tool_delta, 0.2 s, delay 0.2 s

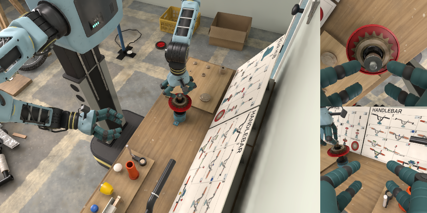R -196 694 447, 95 31 2, 2 0 -100, 39, tips 19 -28 131, 19 28 131, -19 28 131, -19 -28 131. L 27 752 634, 0 100 0, -96 0 -27, 32, tips 19 24 109, 19 -24 109, -19 -24 109, -19 24 109. Base. Camera 905, -5 80 60, 100 7 0

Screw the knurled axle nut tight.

R500500500500500500499t500500500i500500500m500500500r500499500 L509516500499500381501t500500500i500499500m500500500r500500500 B500500500
